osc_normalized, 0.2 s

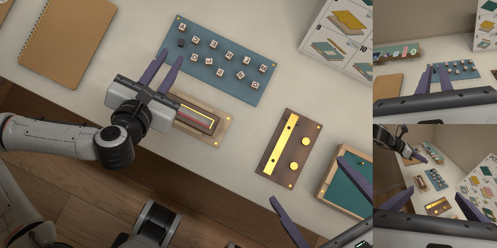R 391 -78 252, 42 69 -59, 85 -53 -1, 128. L 493 256 141, 79 1 -61, 3 -100 2, 22. Base. Camera 306 126 1303, 8 4 -100, 46 -89 0

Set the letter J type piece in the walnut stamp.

[0.000, 0.000, 0.000, 0.000, 0.000, 0.000, -1.00, 0.100, -0.152, -0.092, 0.008, 0.024, 0.218, 0.66, 0.000, 0.000, 0.000]
